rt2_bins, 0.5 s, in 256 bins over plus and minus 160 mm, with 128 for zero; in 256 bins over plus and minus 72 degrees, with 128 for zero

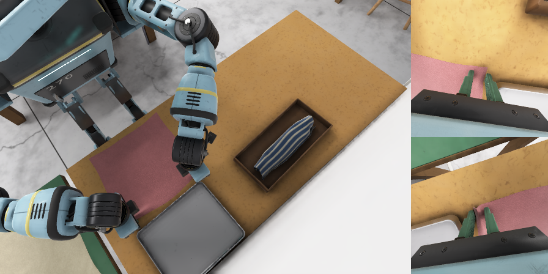R 597 -127 13, -2 -1 -100, -100 6 2, 22. L 607 111 13, -3 1 -100, 100 -7 -3, 26. Base. Camera 818 25 796, -33 22 -92, 64 77 -4

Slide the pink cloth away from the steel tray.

0 120 129 127 127 128 128 245 120 129 127 128 128 128 244 128 128 128
